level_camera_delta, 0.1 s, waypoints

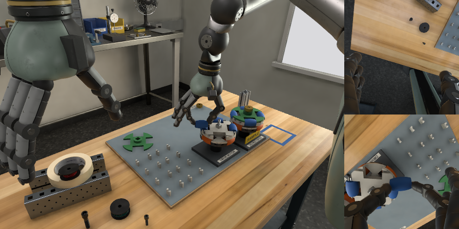R 90 351 604, -7 100 -1, -99 -7 -10, 33, tips 0 -26 144, 23 78 145, 0 25 147, -23 80 144. L -134 175 262, 0 100 0, 58 0 81, 126, tips 0 76 145, 23 -74 147, 0 -74 147, -23 -74 147. Base. Camera 513, 0 49 87, 100 0 0

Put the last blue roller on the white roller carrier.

R553503488499517499486t500526490m500460479r500498501 L500500500500500500500 B500500500
